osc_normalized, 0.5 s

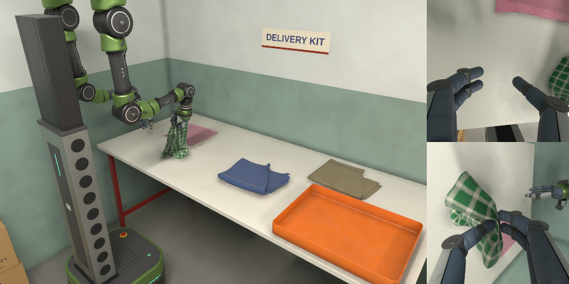R 431 -139 1016, 2 67 -74, 3 74 67, 2, tips 0 -10 143, 12 8 146, -12 9 147. L 463 174 908, 9 -19 -98, 4 -98 19, 45, tips 0 31 145, 12 -30 146, -12 -30 146. Base. Camera -662 -1437 1704, 66 61 -43, 67 -74 -2

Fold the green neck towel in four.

[-0.020, -0.217, -0.187, 0.000, 0.000, 0.000, 1.00, 0.000, 0.000, 0.000, 0.000, 0.000, 0.000, 0.000, 0.000, 0.000, 0.000, -0.002, 0.000, 0.000, 0.000, 0.000, 0.30, 0.000, 0.000, 0.000, 0.000, 0.000, 0.000, 0.000, 0.000, 0.000, 0.000, 0.000, 0.000]
